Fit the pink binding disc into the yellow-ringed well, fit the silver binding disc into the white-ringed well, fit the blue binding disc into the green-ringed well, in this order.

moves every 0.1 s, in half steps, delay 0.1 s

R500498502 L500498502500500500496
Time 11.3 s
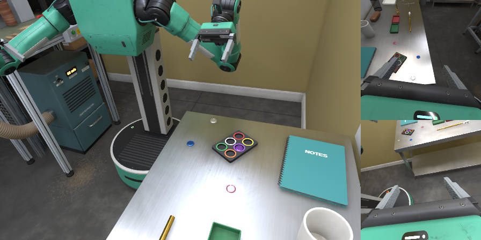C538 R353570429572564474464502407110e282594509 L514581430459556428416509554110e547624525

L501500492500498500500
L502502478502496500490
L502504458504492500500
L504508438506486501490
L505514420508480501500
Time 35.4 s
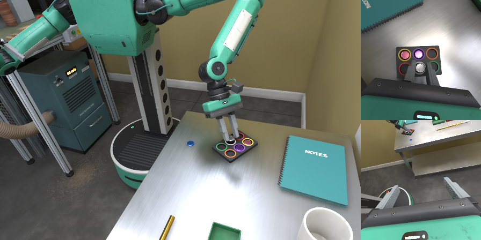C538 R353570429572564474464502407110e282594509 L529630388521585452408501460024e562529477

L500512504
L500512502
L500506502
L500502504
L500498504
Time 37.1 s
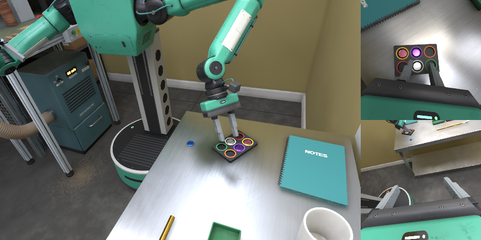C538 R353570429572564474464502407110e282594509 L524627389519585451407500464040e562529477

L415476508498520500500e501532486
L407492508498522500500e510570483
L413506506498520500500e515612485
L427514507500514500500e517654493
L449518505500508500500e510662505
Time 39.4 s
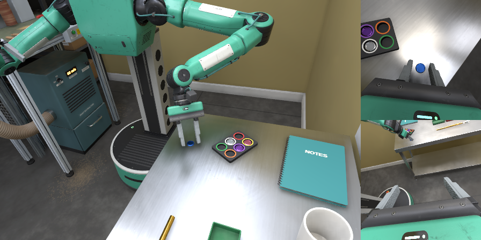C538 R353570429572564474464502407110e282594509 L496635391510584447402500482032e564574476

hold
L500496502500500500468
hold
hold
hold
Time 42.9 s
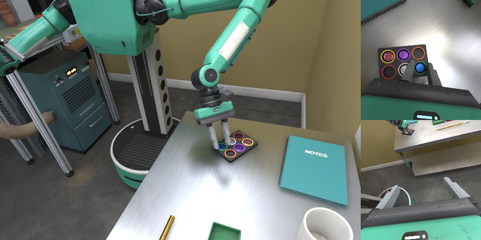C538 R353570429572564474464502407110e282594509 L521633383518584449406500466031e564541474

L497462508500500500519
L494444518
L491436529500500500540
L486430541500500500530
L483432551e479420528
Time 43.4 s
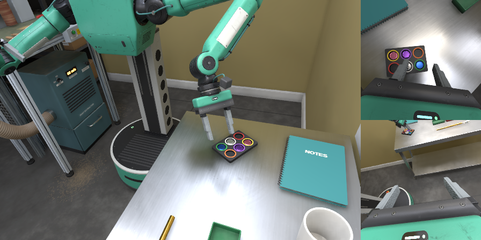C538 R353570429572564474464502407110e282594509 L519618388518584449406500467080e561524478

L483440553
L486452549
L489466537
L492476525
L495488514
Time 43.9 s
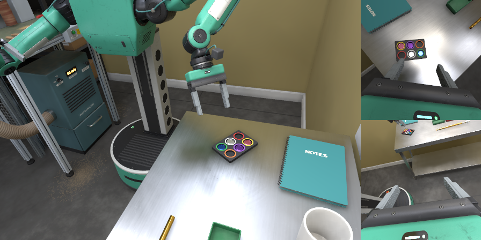C538 R353570429572564474464502407110e282594509 L516607399518584449406500467080e558510486

hold
L500498502
hold
hold
hold
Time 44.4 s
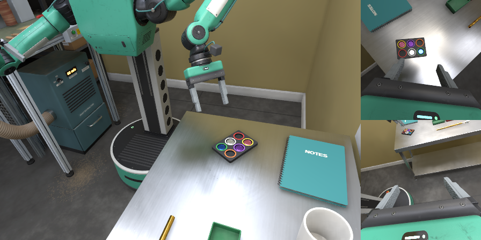C538 R353570429572564474464502407110e282594509 L515606399518584449406500467080e558509486

hold
hold
hold
hold
hold
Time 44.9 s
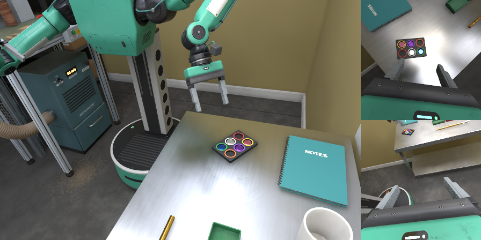C538 R353570429572564474464502407110e282594509 L515606399518584449406500467080e558509486

hold
hold
hold
hold
hold
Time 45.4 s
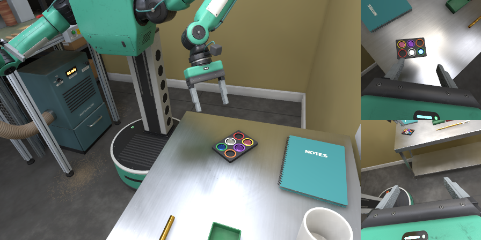C538 R353570429572564474464502407110e282594509 L515606399518584449406500467080e558509486

done
